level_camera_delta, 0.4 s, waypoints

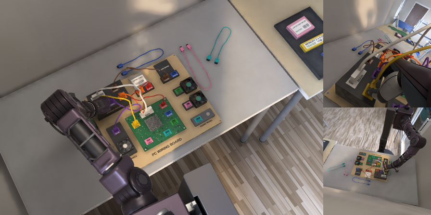R -198 1475 649, -14 96 24, 85 0 53, 8, tips 14 24 104, 13 51 105, 5 38 53, -9 36 47, -18 35 43. Base. Camera 1583, 3 92 40, 100 -3 0

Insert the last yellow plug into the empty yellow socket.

R499509499502500497492t503536482i507468482m500500500r500500500l500500500 B500500500
